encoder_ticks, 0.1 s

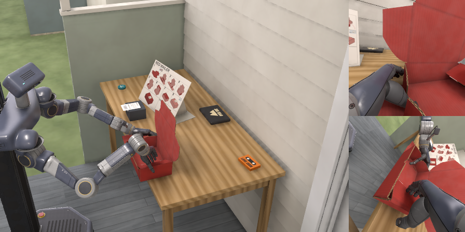R joints 26 70 -46 65 71 -88 -77, 627 -146 855, 41 -11 -91, -6 99 -14, 75, tips 15 2 124, 21 92 125, 4 92 125, -13 92 121, -28 94 108. L joints 48 66 -94 89 17 -25 104, 644 94 804, 39 -67 -64, -92 -28 -27, 96, tips 21 18 120, 21 -98 126, 4 -106 125, -13 -107 122, -28 -104 103. Torso joints 410. Base. Camera 547 -1663 2085, 11 84 -52, 99 -13 0
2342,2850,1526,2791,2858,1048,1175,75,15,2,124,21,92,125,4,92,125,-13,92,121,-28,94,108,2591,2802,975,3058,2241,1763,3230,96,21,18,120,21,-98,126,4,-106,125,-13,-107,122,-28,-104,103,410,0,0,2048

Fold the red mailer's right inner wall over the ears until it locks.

2336,2846,1559,2723,2913,1041,1102,74,15,2,124,21,92,125,4,91,125,-13,92,121,-28,94,107,2592,2788,976,3051,2218,1770,3224,90,4,14,120,21,-91,127,4,-107,125,-13,-107,122,-28,-105,102,409,0,0,2048
